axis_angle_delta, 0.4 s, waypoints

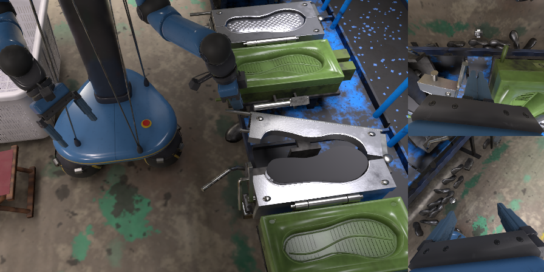R 482 11 844, 44 45 -78, 70 -71 -1, 94. L 440 457 820, 6 30 -95, -98 18 0, 5. Camera 1068 266 1661, -53 8 -84, 15 99 0

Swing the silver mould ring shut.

right position: 0.0 0.0 0.0
left position: 3.7 -1.8 0.1; gripper: 0.7
